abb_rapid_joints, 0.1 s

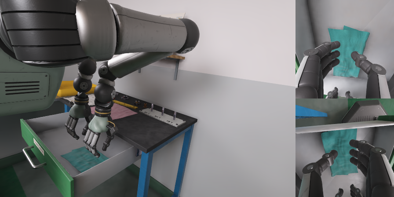R joints 101 13 -122 134 -60 -8 24, 283 -69 781, -7 0 -100, -100 -1 7, 26, tips 0 -25 145, 23 19 147, 0 18 147, -23 18 147. L joints 99 19 -122 136 -63 -10 20, 285 100 779, -7 1 -100, 100 -1 -7, 24, tips 0 24 145, 23 -19 147, 0 -18 147, -23 -18 147. Torso joints 665. Base. Camera -30 -536 1153, 76 60 -25, 64 -76 11
T_ROB_R: MoveAbsJ [100.9,13.4,-121.5,134.1,-59.7,-7.9,24.1], vmax, fine, tool0;
T_ROB_R: g_MoveTo 25.8;
T_ROB_R: Set_thumb [0.0,-25.2,145.3];
T_ROB_R: Set_index [23.0,19.1,147.0];
T_ROB_R: Set_middle [0.0,18.3,146.7];
T_ROB_R: Set_ring [-23.0,18.5,146.7];
T_ROB_L: MoveAbsJ [99.4,19.4,-121.6,136.2,-62.5,-9.7,20.2], vmax, fine, tool0;
T_ROB_L: g_MoveTo 24.3;
T_ROB_L: Set_thumb [0.0,23.6,145.4];
T_ROB_L: Set_index [23.0,-18.7,146.9];
T_ROB_L: Set_middle [0.0,-18.4,146.7];
T_ROB_L: Set_ring [-23.0,-18.5,146.7];
Set_torso [664.7];
Set_base [0.0,0.0,0.0];

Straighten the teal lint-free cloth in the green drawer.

T_ROB_R: MoveAbsJ [99.1,12.4,-122.6,134.0,-59.5,-10.7,24.6], vmax, fine, tool0;
T_ROB_R: g_MoveTo 15.1;
T_ROB_R: Set_thumb [0.0,-19.2,145.3];
T_ROB_R: Set_index [23.0,14.1,147.0];
T_ROB_R: Set_middle [0.0,14.3,146.7];
T_ROB_R: Set_ring [-23.0,14.5,146.7];
T_ROB_L: MoveAbsJ [97.4,18.2,-122.5,136.1,-62.5,-12.7,21.2], vmax, fine, tool0;
T_ROB_L: g_MoveTo 16.5;
T_ROB_L: Set_thumb [0.0,17.6,145.4];
T_ROB_L: Set_index [23.0,-14.7,146.9];
T_ROB_L: Set_middle [0.0,-14.4,146.7];
T_ROB_L: Set_ring [-23.0,-14.5,146.7];
Set_base [0.2,-0.1,0.0];
